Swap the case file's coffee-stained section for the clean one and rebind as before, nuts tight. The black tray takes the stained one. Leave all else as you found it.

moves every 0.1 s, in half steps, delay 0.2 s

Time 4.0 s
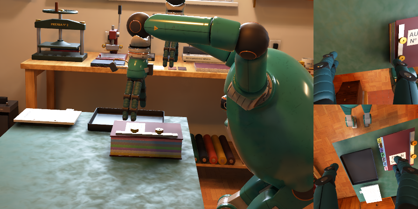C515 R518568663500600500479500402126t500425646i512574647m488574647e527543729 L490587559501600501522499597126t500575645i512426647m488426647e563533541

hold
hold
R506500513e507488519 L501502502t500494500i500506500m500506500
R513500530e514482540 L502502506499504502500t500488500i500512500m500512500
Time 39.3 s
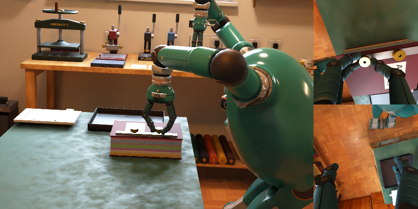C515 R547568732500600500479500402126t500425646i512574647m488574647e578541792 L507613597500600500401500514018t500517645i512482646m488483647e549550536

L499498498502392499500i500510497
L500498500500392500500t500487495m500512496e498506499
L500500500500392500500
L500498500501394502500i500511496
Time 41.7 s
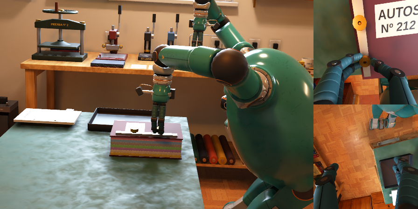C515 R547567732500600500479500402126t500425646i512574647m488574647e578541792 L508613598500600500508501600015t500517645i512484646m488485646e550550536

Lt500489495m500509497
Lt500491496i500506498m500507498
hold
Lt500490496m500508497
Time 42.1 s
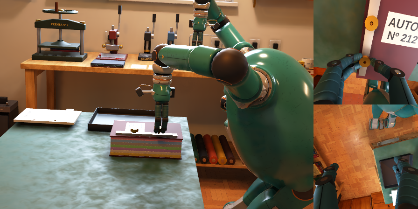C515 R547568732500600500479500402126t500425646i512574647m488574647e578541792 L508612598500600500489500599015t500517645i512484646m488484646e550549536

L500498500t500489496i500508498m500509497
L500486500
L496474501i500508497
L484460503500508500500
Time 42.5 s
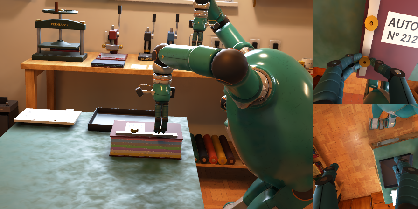C515 R547568732500600500479500402126t500425646i512574647m488574647e578541792 L508612598500600500489500599016t500516645i512484646m488484647e550549536

L464452504500520500500
L433466507500532500500
L407486510498540501500e406570527
L395498511498544501500t500488495i500509497m500510496e405564540
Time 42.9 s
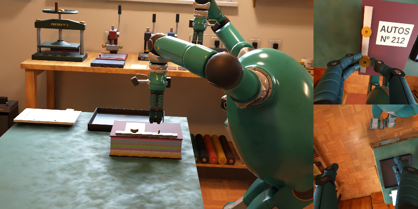C515 R547567732500600500479500402126t500425646i512574647m488574647e578541792 L502603599500600500499500600015t500516645i512484646m488484647e546552536

L396500513498546501500t500486494i500510496m500512495e416550547
L398500513500546500500t500485494i500511496e429532550
Re506494500 L395500511500544500500e438512551
Re500502500 L395500511499544502500i500511496m500512496e445494555
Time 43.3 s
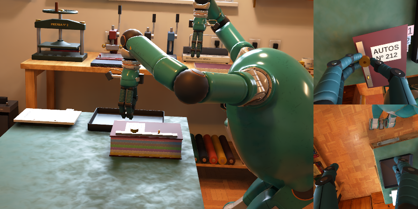C515 R547568732500600500479500402126t500425646i512574647m488574647e578541792 L480603601501600500532500595015t500516645i512484646m488485646e527565544

L395502511499546502500e448494557
L397504511499546502500e447498563
L403512509499544502500
L413524508499544502500
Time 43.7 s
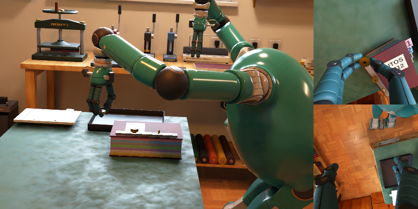C515 R547568732500600500479500402126t500425646i512574647m488574647e578541792 L458603604501600500561499579015t500516645i512484646m488484647e514566556

L421536508499546502500
L435552506499546502500
L449560504501546504500
L463566500501544502500
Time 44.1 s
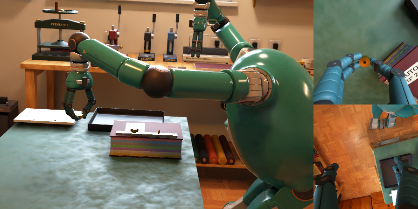C515 R547567732500600500479500402126t500425646i512574647m488574647e578542792 L440609606501600499584499555015t500516645i512484646m488484647e504569570

L475566501499544502500
L485566500499546502500t500489495i500509497m500510496
L492560500501544502500t500491497i500507498m500508497
L496548499500536500500
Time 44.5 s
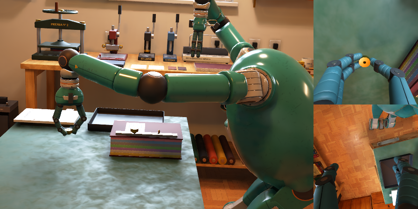C515 R547568732500600500479500402126t500425646i512574647m488574647e578542792 L433623607500600500597500524015t500516645i512484646m488484647e501575576

L500534500500526500500
L501516502t500490496
L500504500501504502500
hold
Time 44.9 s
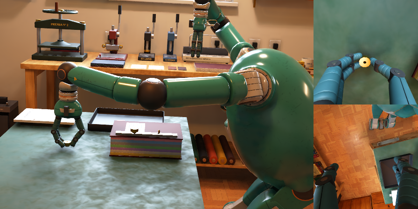C515 R547568732500600500479500402126t500425646i512574647m488574647e578542792 L433633606500600500600500500016t500517645i512484646m488484647e501580576

hold
L500500500t500493497i500505498m500506498
Lt500498499i500502499m500502499
L500502500t500501500i500499500m500499500
Lt500502500i500498500m500498500
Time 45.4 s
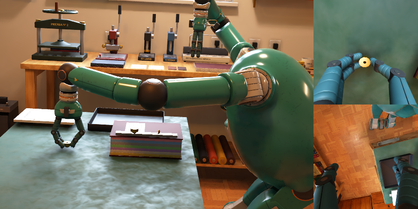C515 R547568732500600500479500402126t500425646i512574647m488574647e578542792 L433633606499600500600501500016t500517645i512484646m488484647e501580575

Lt500503500i500497500m500497500
Lt500504500i500496500m500496500
Lt500509500i500490500m500490500
Li500492500
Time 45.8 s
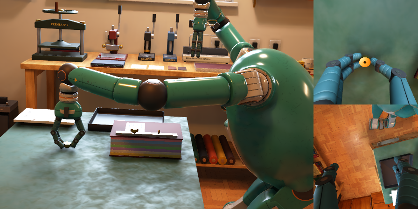C515 R547568732500600500479500402126t500425646i512574647m488574647e578542792 L433633606499600500600501500021t500519645i512481646m488482647e501580575

Lt500506500
hold
hold
L501500502
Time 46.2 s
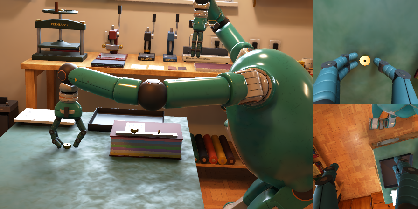C515 R547568732500600500479500402126t500425646i512574647m488574647e578542792 L433633606499600500600501500038t500528645i512473646m488473647e501580575

hold
hold
hold
L500494500499500498500
L500484500499504498500
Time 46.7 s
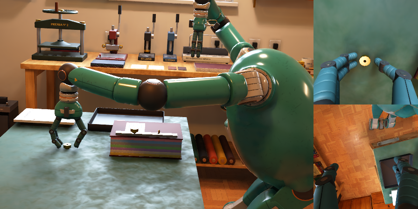C515 R547568732500600500479500402126t500425646i512574647m488574647e578542792 L433633607499600500600501500039t500529645i512472646m488472647e501580576

L500470500500520500500e502478499
L502458499500542500500
L504446499500568500500
L508442498498586501500
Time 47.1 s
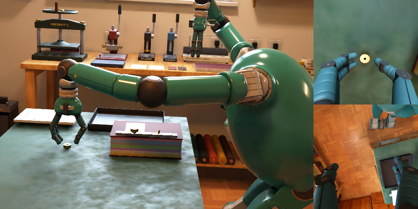C515 R547567732500600500479500402126t500425646i512574647m488574647e578541792 L433628607500600500599500489039t500529645i512472646m488472647e501578576

L516434497498596501500
L526436495500598500500
L536442494500598500500
L545448491498598501500e521474463
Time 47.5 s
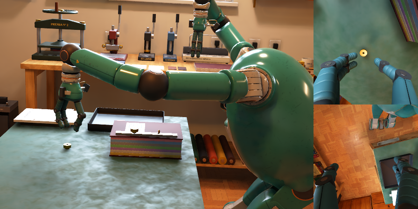C515 R547568732500600500479500402126t500425646i512574647m488574647e578541792 L435615606500600500573500432039t500529645i512472646m488472647e501572575

L558458492498598499500e528476454
L566468489498598499500
L571482488499598498500
L575488487499598498500
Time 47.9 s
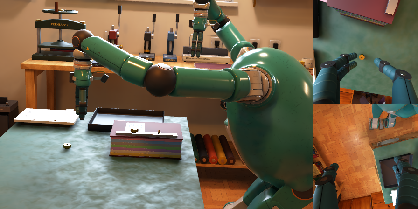C515 R547568732500600500479500402126t500425646i512574647m488574647e578541792 L446605604499600499509500400039t500529645i512472646m488472647e506567567

L578494488499598498500
L578498488499598498500
L578502488499598498500e549484453
L578502488499598498500
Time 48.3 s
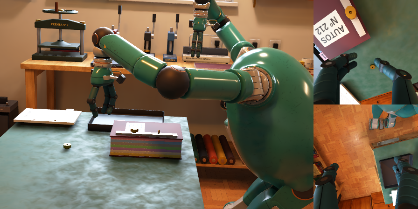C515 R547568732500600500479500402126t500425646i512574647m488574647e578541792 L462603602500600500440500420039t500529645i512472646m488472647e515565555

L576500489499598498500
L571500488499598498500
L559502489499598498500
L548502492500594500500
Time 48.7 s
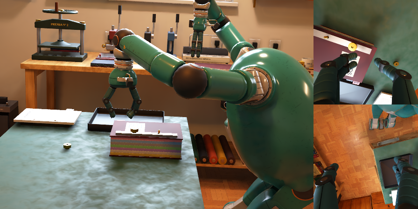C515 R547567732500600500479500402126t500425646i512574647m488574647e578541792 L479603599500600500402500480039t500529645i512472646m488472647e525562545

L528508496500576500500
L514512498499556498500
L504508499499530498500
L500502500500510500500
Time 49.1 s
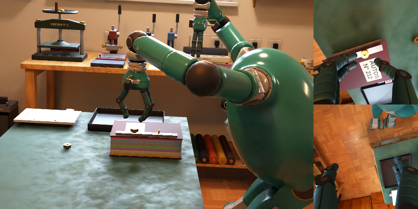C515 R547567732500600500479500402126t500425646i512574647m488574647e578541792 L488604598500600500409500541039t500529645i512472646m488472647e534559540

hold
hold
hold
L498510499t500497500i500502500m500503499
L496520499t500486496i500510498m500512497
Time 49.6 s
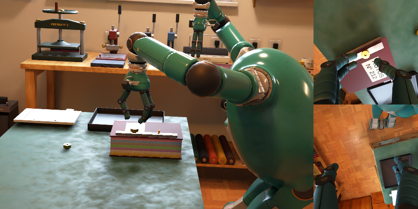C515 R547568732500600500479500402126t500425646i512574647m488574647e578541792 L488605598500600500413500549039t500529645i512472646m488472647e534559540

L498530499t500496499i500502500m500504499
L498538501t500486495i500512497m500512497
L498534501t500505502i500498501m500497501
L498524501
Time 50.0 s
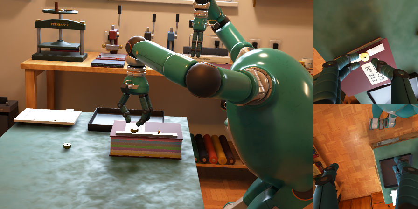C515 R547568732500600500479500402126t500425646i512574647m488574647e578541792 L487608598500600500413500549025t500520643i512478645m488479645e534560540

L500512500m500494502
Lm500497501
hold
hold
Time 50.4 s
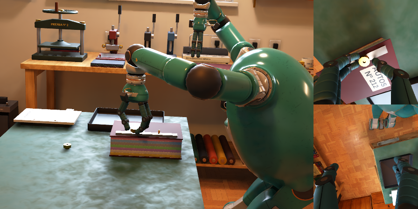C515 R547568732500600500479500402126t500425646i512574647m488574647e578541792 L487614598500600500413500549030t500524645i512477646m488477646e534561540

L499498498500498500500t500492500i500508500m500507500
L499496498500496500500t500489500i500511500m500511500
L499496498500492500500t500496500i500502500m500502500
L500498500500484500500t500494497i500504498m500506498
L498500501500468500500t500484492i500511495m500514494
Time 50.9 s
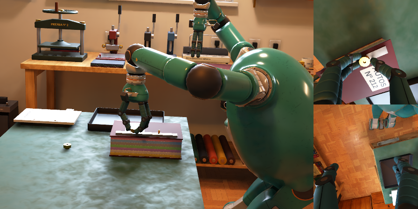C515 R547568732500600500479500402126t500425646i512574647m488574647e578541792 L487613597500600500412500547019t500518645i512483647m488481647e534561539

L498500501500450500500i500512495e502494499
L499500498500424500500t500482492i500514495m500516494
L499498498501402502500t500482491i500515494m500517493
L499498498501392502500t500479490i500517494m500519493
